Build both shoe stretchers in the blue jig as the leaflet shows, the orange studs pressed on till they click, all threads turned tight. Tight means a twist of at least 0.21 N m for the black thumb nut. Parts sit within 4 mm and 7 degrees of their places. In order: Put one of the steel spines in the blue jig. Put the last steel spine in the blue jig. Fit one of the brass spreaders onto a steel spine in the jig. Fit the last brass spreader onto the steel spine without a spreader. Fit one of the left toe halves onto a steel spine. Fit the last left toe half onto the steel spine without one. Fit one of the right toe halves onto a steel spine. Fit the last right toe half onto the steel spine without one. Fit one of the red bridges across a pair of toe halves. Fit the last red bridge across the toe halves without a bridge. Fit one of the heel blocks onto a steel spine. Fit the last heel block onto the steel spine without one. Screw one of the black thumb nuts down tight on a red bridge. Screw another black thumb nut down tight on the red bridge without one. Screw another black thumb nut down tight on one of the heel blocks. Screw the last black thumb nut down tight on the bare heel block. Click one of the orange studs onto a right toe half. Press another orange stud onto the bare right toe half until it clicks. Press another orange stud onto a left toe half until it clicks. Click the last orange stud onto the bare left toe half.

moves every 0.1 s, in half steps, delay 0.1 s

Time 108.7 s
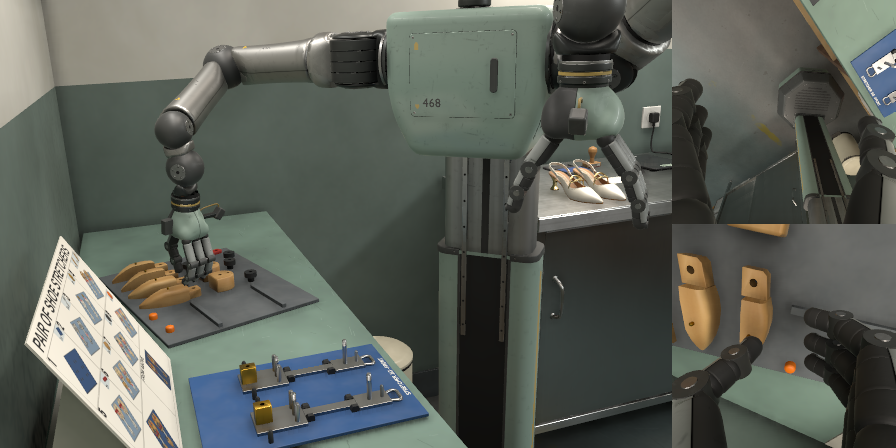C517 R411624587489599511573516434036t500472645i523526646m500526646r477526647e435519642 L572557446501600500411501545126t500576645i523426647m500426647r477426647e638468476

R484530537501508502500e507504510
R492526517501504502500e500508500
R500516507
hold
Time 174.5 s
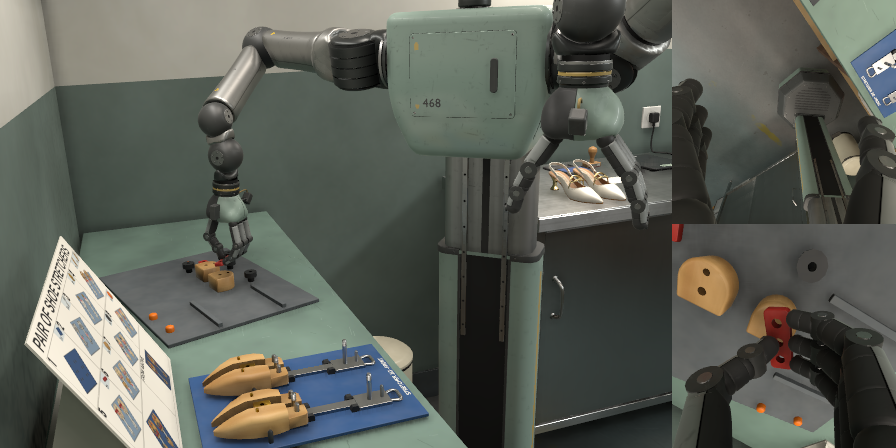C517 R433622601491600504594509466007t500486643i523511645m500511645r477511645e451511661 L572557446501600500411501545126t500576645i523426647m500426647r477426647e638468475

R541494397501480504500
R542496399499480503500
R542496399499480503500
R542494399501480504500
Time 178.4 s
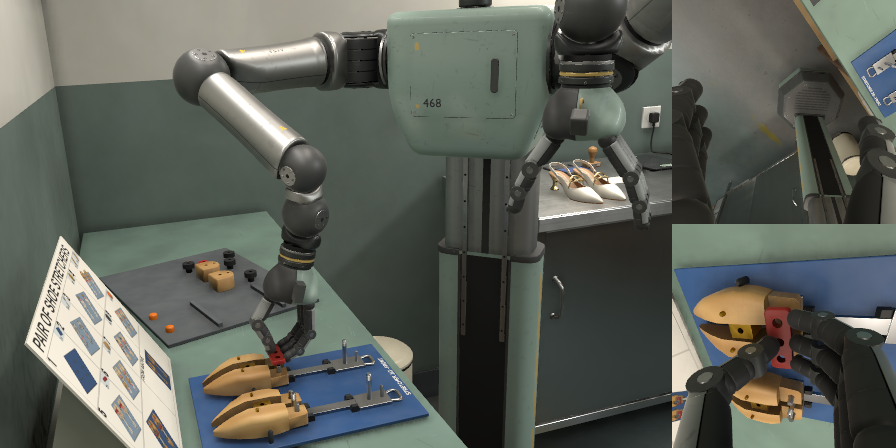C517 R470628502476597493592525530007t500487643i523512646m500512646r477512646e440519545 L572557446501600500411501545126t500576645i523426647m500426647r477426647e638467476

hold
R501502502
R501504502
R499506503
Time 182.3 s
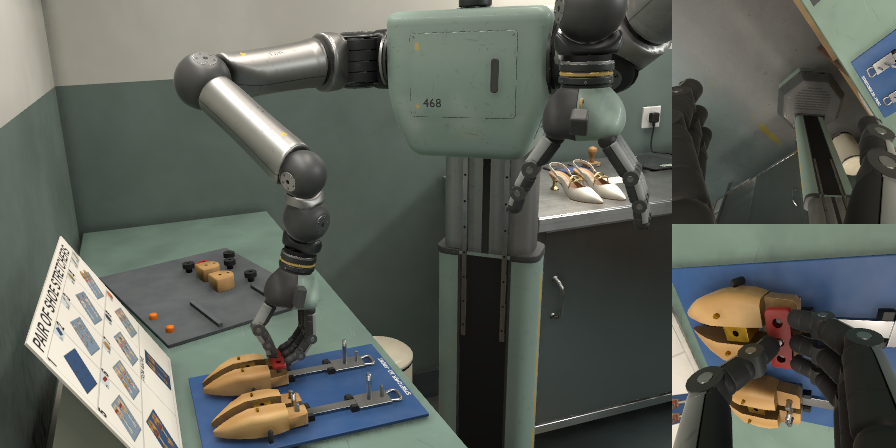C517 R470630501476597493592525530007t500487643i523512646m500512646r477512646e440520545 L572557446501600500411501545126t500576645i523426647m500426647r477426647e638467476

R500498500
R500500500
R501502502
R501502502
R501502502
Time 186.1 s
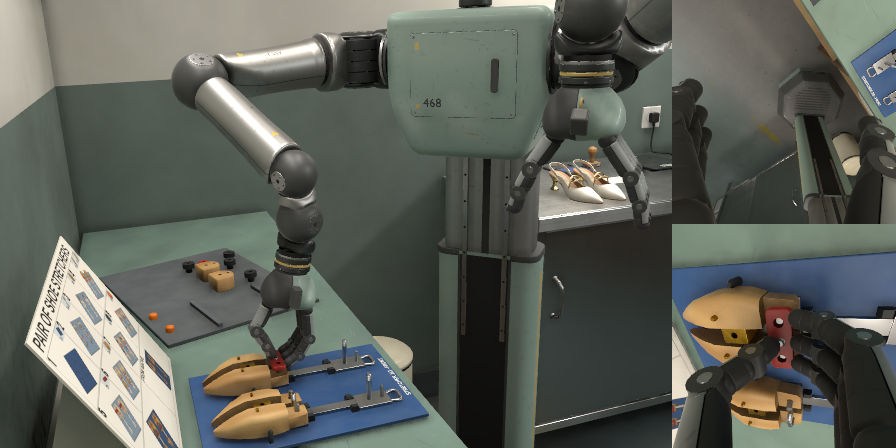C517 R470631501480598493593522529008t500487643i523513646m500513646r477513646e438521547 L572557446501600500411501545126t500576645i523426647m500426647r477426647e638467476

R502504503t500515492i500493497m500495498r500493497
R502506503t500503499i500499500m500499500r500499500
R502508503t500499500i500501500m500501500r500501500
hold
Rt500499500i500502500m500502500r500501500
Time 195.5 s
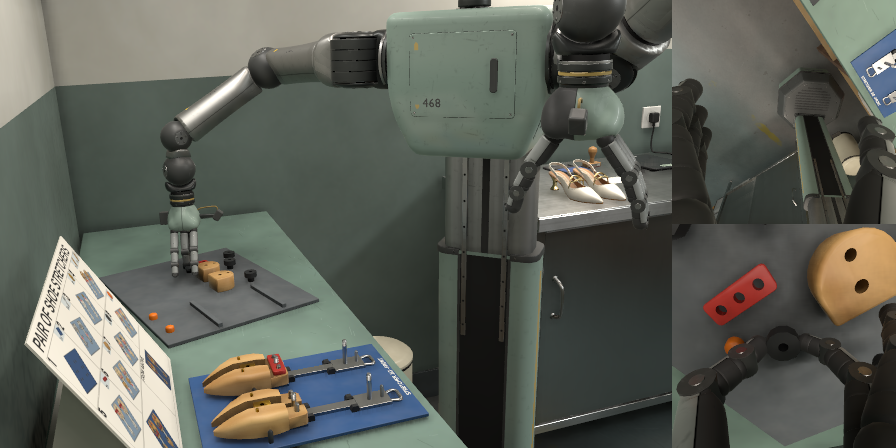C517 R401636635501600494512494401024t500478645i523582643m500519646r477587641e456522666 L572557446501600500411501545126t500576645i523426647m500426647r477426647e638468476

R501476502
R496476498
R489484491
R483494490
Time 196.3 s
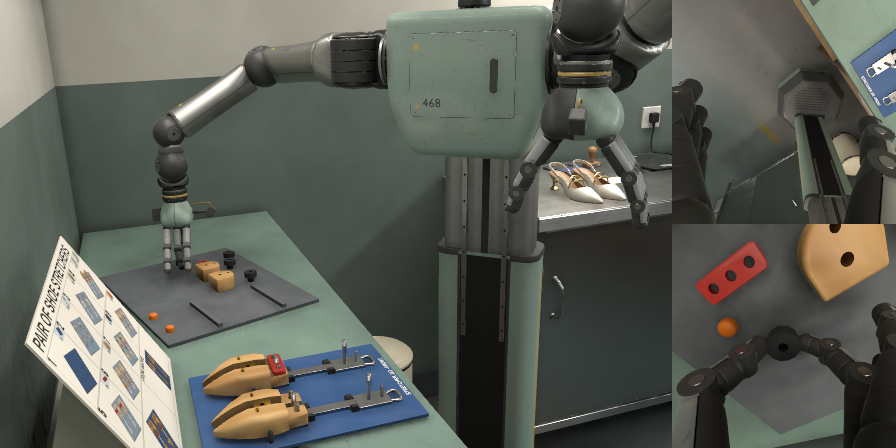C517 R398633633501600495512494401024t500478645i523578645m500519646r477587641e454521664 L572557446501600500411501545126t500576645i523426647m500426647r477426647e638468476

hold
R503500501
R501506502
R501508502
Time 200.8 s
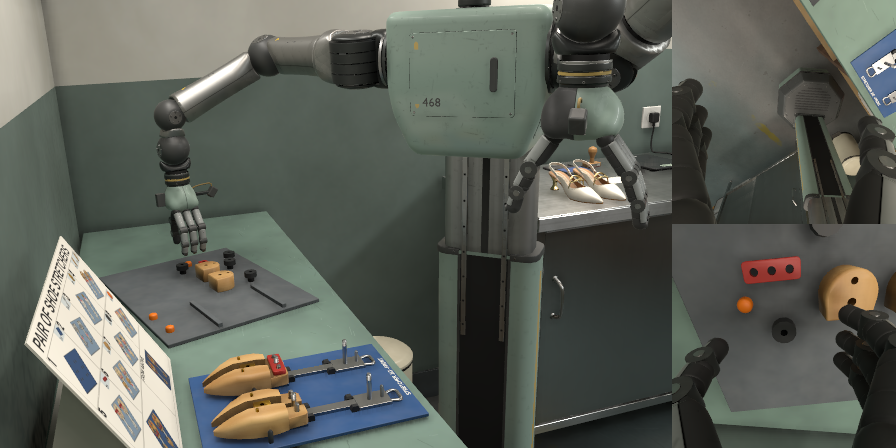C517 R402624637503600498572496431087t500443646i523548647m500548647r477548647e457513666 L572557446501600500411501545126t500576645i523426647m500426647r477426647e638467475

R519502514502426503500t500508499i500489500m500489500r500489500e504482502
R519502514502426503500t500509499i500489500m500488500r500489500e508486504
R519504514501424502500t500509500i500488500m500488500r500489500
R517506515499424503500t500510500i500488500m500488500r500488500
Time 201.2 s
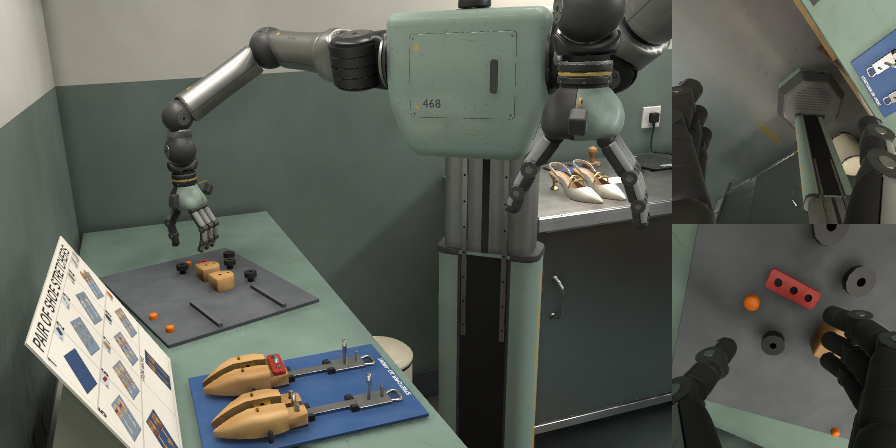C517 R405625640502600500597498474068t500451645i523537647m500537647r477537647e458509667 L572557446501600500411501545126t500576645i523426647m500426647r477426647e638468476

R517506515499426503500t500510500i500488500m500488500r500488500
R520510515501426504500t500510500i500489500m500489500r500489500e508482504
R519512514499428503500t500510500i500494500m500494500r500494500e504488502
R516516513499436503500t500511500i500495500m500496500r500495500e499492498
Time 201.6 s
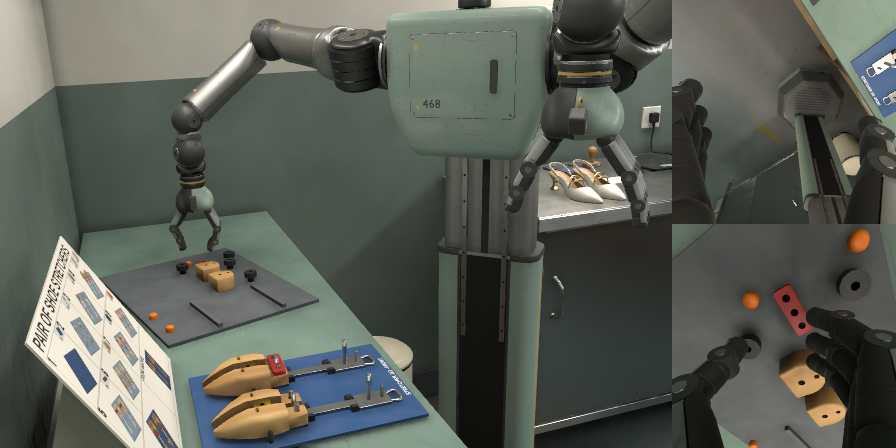C517 R409627643500600500596500529045t500461645i523525647m500524647r477525647e459505667 L572557446501600500411501545126t500576645i523426647m500426647r477426647e638467475

R512518511499448503500t500512500e499494498
R510520508498462501500i500499500
R508520504498476501500t500503499i500498499m500497499r500497499
R504512502t500502500i500500499m500499500r500500499
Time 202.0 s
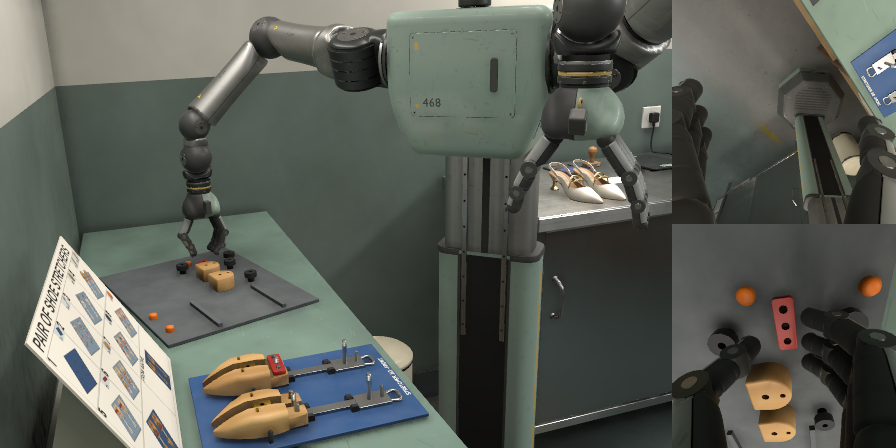C517 R410632645499600499583501556033t500471645i523522647m500523647r477522647e458505666 L572557446501600500411501545126t500576645i523426647m500426647r477426647e638467475

R504502502500498500500t500504500
Rt500504499i500499500m500499500r500499500
Rt500508498i500497500m500497499r500497500
Rt500502500i500500501m500501500r500501501
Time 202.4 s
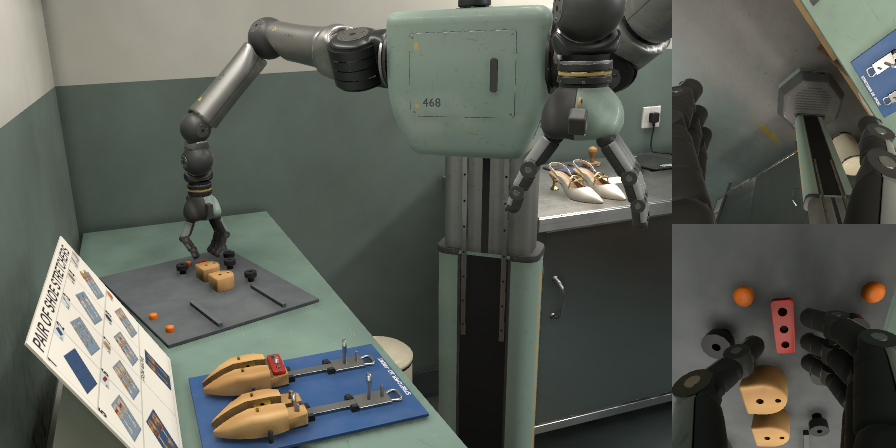C517 R411632645500600500582501557028t500475645i523521646m500521647r477521646e458505666 L572557446501600500411501545126t500576645i523426647m500426647r477426647e638467475

hold
Rt500499501r500502500
Ri500501500
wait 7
R503506501501500502500
R503516501
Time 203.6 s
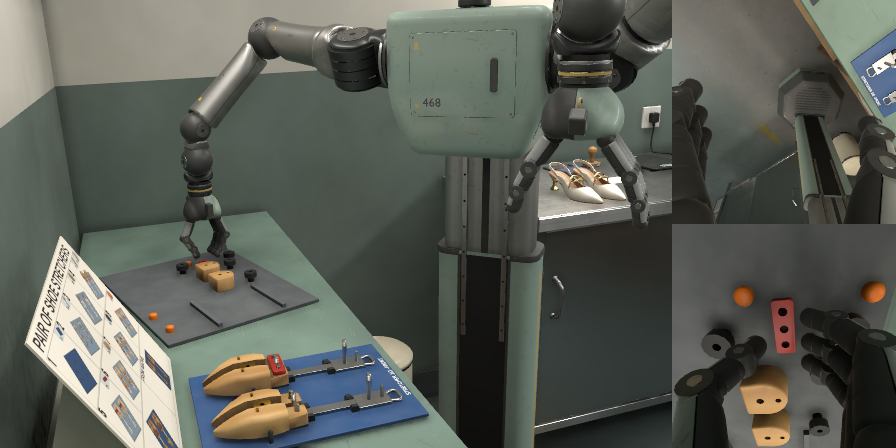C517 R411633645499600500582501557029t500476645i523522647m500522647r477522646e458505666 L572557446501600500411501545126t500576645i523426647m500426647r477426647e638467475

R502522499
R503524501500498500500
R503520501
R504514502
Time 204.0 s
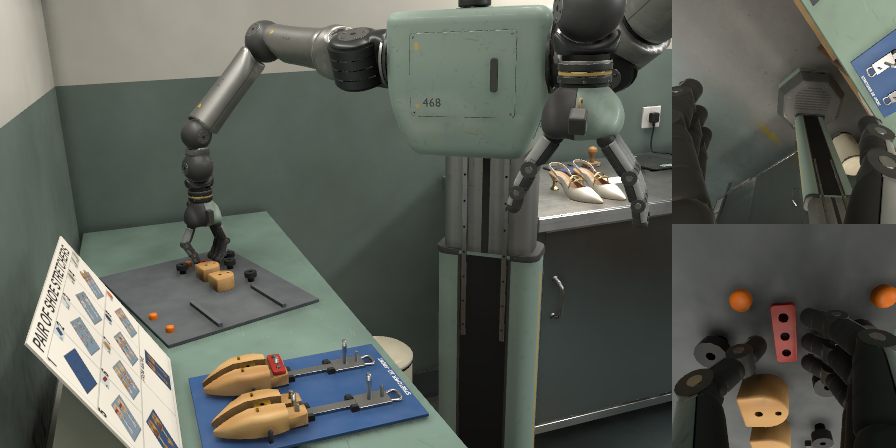C517 R411638645499600500582501558029t500476645i523522647m500522647r477522646e455507664 L572557446501600500411501545126t500576645i523426647m500426647r477426647e638467475

hold
hold
Rt500502500i500499500m500499500r500499500
Rt500505500i500495500m500495500r500496500
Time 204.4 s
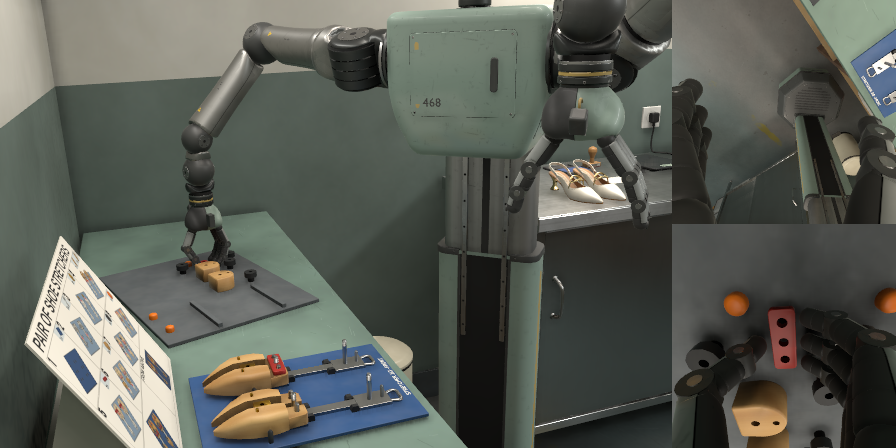C517 R411639645499600500582501558028t500476645i523522646m500522646r477522646e455508664 L572557446501600500411501545126t500576645i523426647m500426647r477426647e638467475

Rt500505500
R500500500t500505500i500495500r500496500
Rt500505500i500495500m500495500r500496500
Rt500505500i500495500r500496500
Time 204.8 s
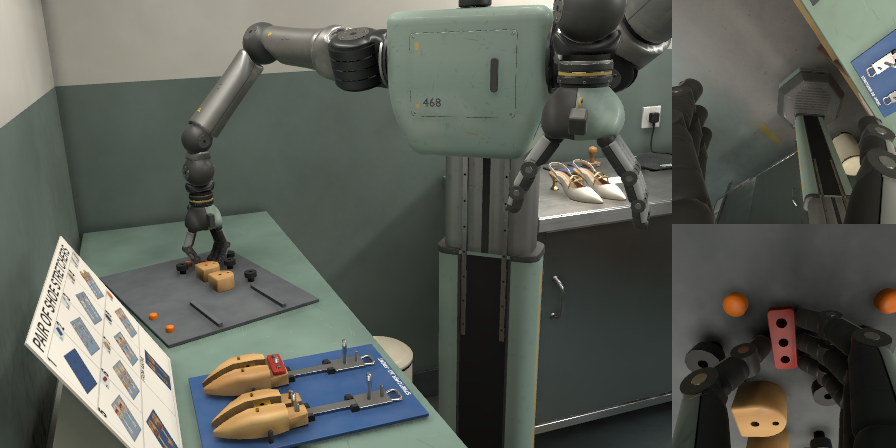C517 R411639645499600500582501558020t500480645i523517647m500518646r477518646e454508664 L572557446501600500411501545126t500576645i523426647m500426647r477426647e638467475

Rt500500499i500499500m500495500r500496500
Rt500506498i500498499m500498499r500498499
Rt500516493i500493497m500493497r500494497
Rt500525488i500488495m500489495r500490496
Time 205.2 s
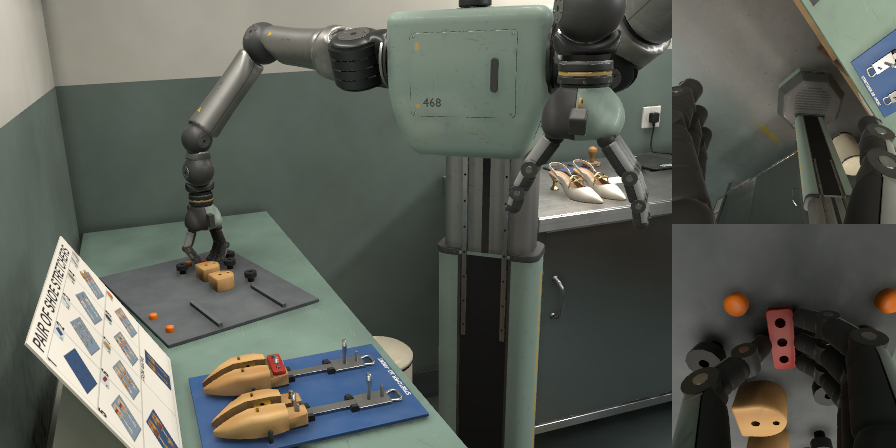C517 R411639645499600500582501558017t500481645i523516646m500516646r477517646e454508664 L572557446501600500411501545126t500576645i523426647m500426647r477426647e638467475

Rt500526487i500487495m500487495r500488495
Ri500486495
Rt500519491i500488496m500489496r500489496
Rt500518491m500490497
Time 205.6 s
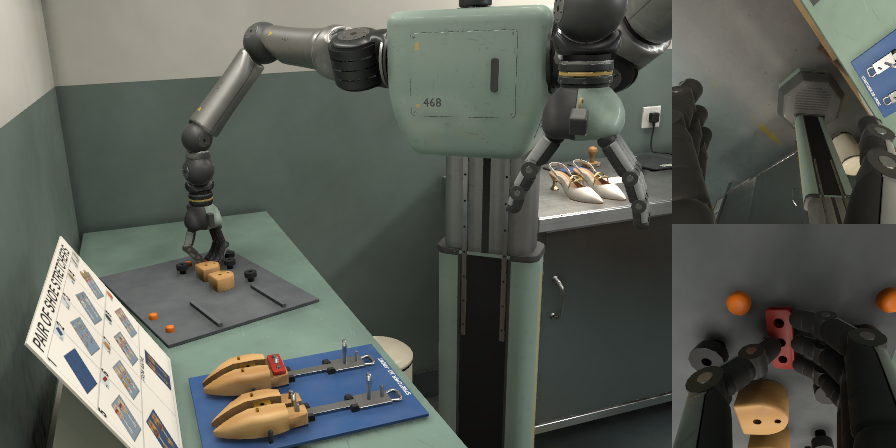C517 R410638644499600500582501558008t500488642i523513645m500514645r477514645e455507664 L572557446501600500411501545126t500576645i523426647m500426647r477426647e638467475

Rt500519490i500489496
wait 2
R504488502
R504470502
R503450501e522482514
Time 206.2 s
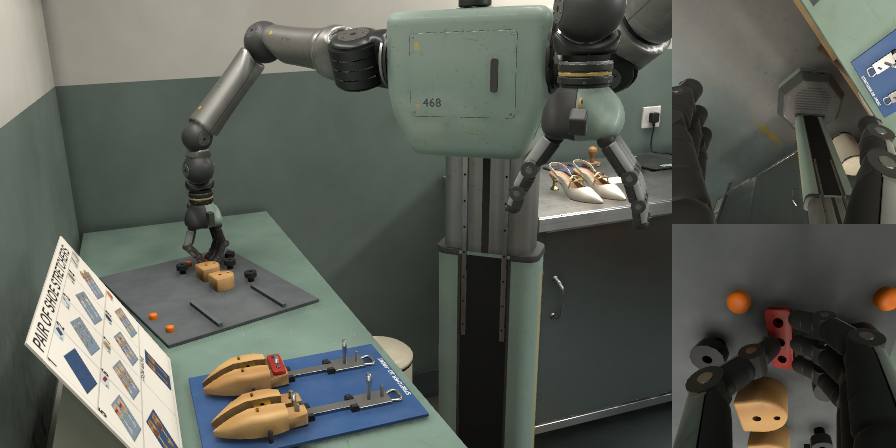C517 R411636645499600500582501558007t500488643i523513645m500513645r477513645e456506665 L572557446501600500411501545126t500576645i523426647m500426647r477426647e638467475

R504438499t500521489
R507444493
R510456483500502500500
R516468460498504501500
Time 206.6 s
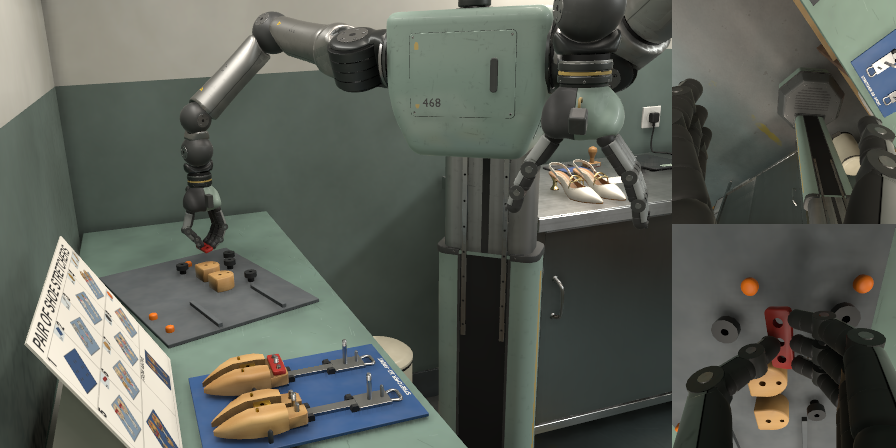C517 R412624643499600500582501557007t500488643i523512645m500513645r477513645e461501667 L572557446501600500411501545126t500576645i523426647m500426647r477426647e638467476

R526476439
R536482417499504503500e497508499
R542490406499506503500
R544494397497506502500
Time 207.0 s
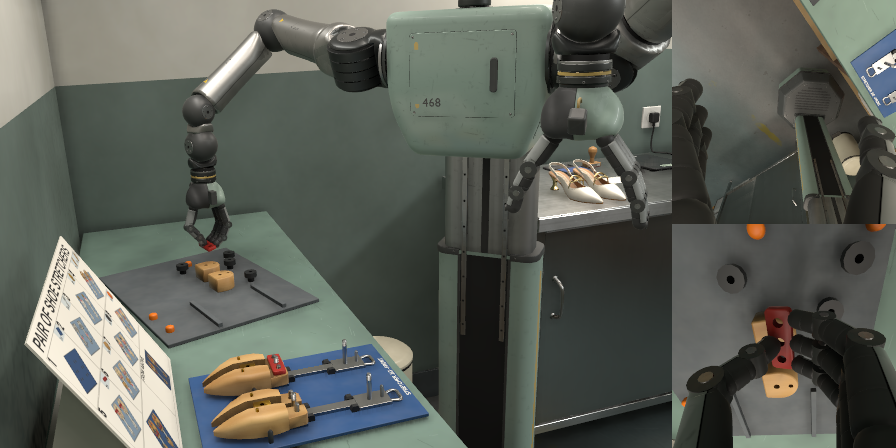C517 R418621626497600499584503555007t500488643i523512645m500513645r477513645e461501667 L572557446501600500411501545126t500576645i523426647m500426647r477426647e638467475

R543496400497506502500
R542496399497504502500
R543498400498504501500e455530466
R544498397497506502500
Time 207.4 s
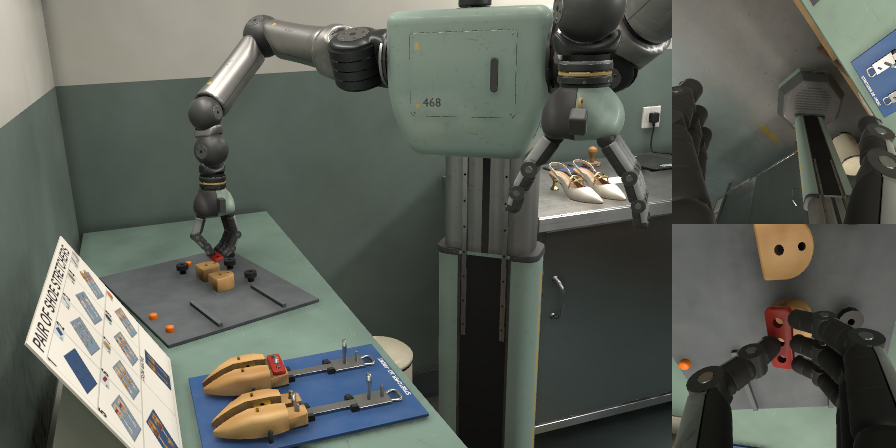C517 R427620603495600498586505551007t500488643i523512645m500513645r477513645e452505661 L572557446501600500411501545126t500576645i523426647m500426647r477426647e638468476

R543496400498506504500
R543496400499506503500t500522488i500490497r500492498
R543498400498504501500
R544498397497504502500
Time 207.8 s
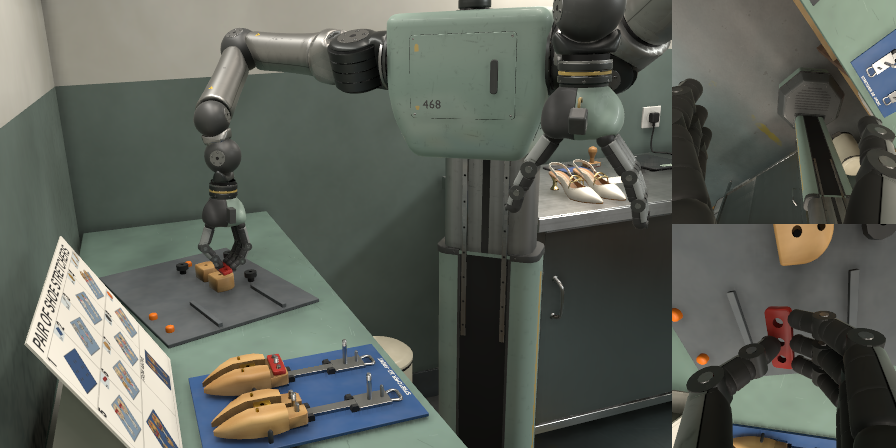C517 R436620581493600497587508548007t500488643i523513645m500513645r477513645e439513648 L572557446501600500411501545126t500576645i523426647m500426647r477426647e638468476

R543498400498506504500
R543496400499506503500
R544496402499506503500e450538381
R544498402499506503500
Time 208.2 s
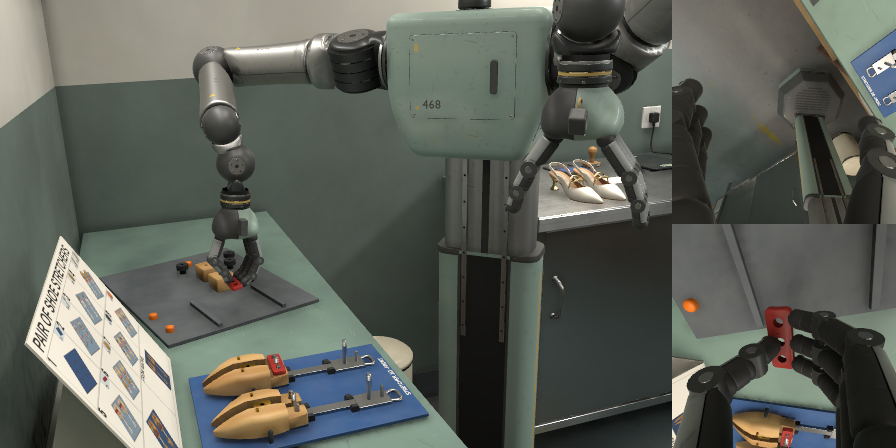C517 R446620556490599496589511544007t500488643i523513646m500513645r477513645e428522625 L572557446501600500411501545126t500576645i523426647m500426647r477426647e638468476

R543498400498506504500
R543498400498506504500e483524366
R545496399499506503500e491502359
R543496400499504503500e502484358
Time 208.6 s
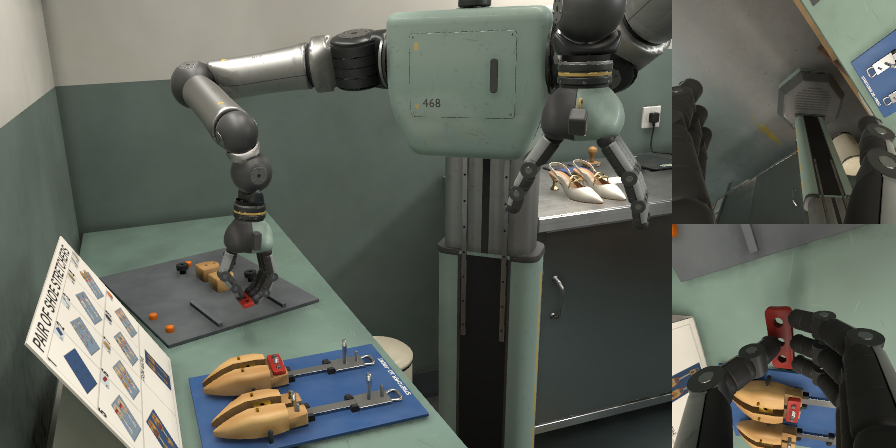C517 R453620537488599496591513540007t500488643i523513646m500513645r477513645e423526596 L572557446501600500411501545126t500576645i523426647m500426647r477426647e638467476

R543496400498504504500e515470359
R544496402498506504500e526458361
R543496400499506503500e538452365 Le496502498
R542496401499506503500e549460374
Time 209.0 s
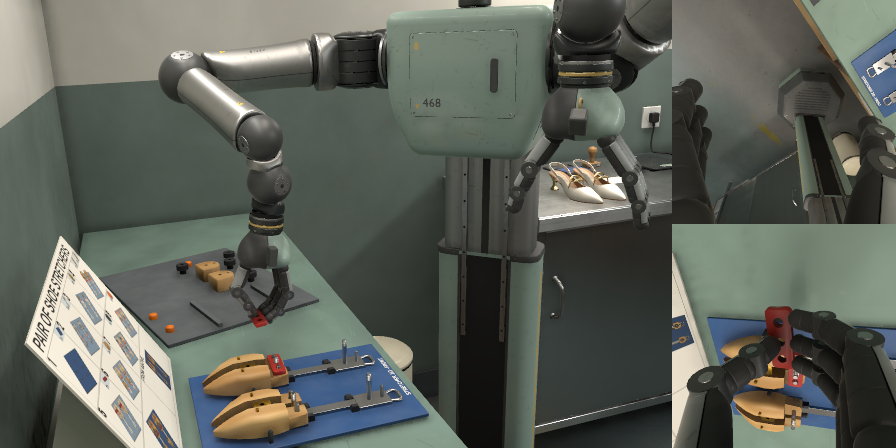C517 R462620515485599496592515536007t500488643i523513646m500513645r477513645e428517566 L572557446501600500411501545126t500576645i523426647m500426647r477426647e638467476

R542496399498504504500e554480391
R542496399497504502500
R541498404497506502500
R543500403498506504500
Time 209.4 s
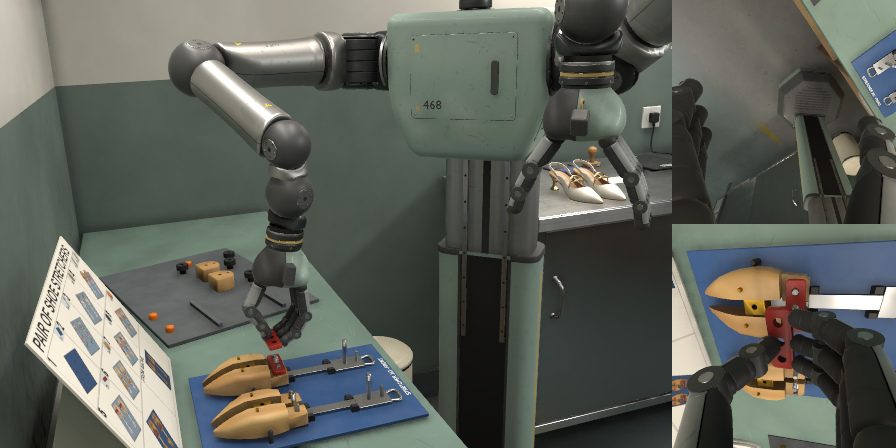C517 R471619492482598495593518532007t500488643i523513646m500513645r477513645e440515544 L572557446501600500411501545126t500576645i523426647m500426647r477426647e638468476

R540506407499504503500t500523487
R534516416498504501500
R526524436
R517530462497502502500
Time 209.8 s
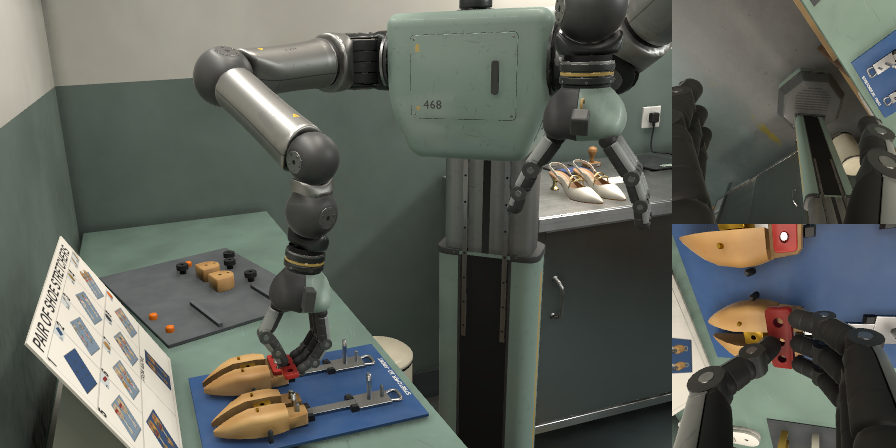C517 R479623474481598496594519529007t500488643i523513646m500513645r477513645e454519530 L572557445501600500411501545126t500576645i523426647m500426647r477426647e638468476

R506528484
R501516497
hold
hold
